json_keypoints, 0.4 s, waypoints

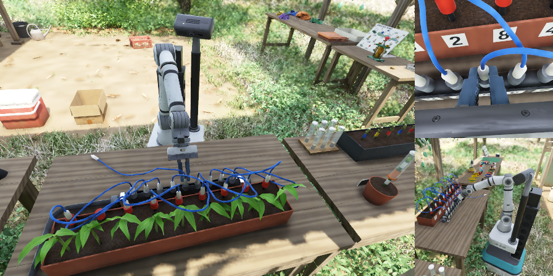R 590 155 86, 69 17 -70, 23 -97 0, 12. Base. Camera 1111 208 726, -77 3 -64, -2 100 6
{"arm": {"points": [506.7, 134.6, 169.6, 586.3, 170.3, 85.6, 593.9, 138.8, 85.6]}, "base": [0.0, 0.0, 0.000]}

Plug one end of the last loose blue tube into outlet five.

{"arm": {"points": [512.0, 135.6, 145.8, 590.1, 164.7, 58.9, 594.8, 145.2, 58.9]}, "base": [0.6, 0.0, 0.001]}
